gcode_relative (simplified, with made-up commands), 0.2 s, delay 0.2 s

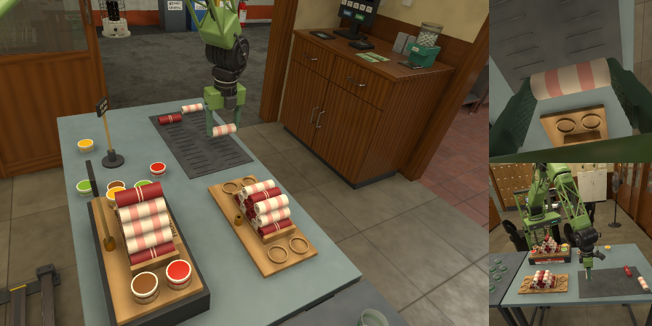R 936 55 102, 1 1 -100, 88 -47 0, 77. Base. Camera 255 -402 595, 70 38 -60, 53 -84 9

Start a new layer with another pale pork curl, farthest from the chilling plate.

G91 G1 X-26.1 Y-40.2 Z6.3 A0.1 B-0.1 C-0.2 S75.2
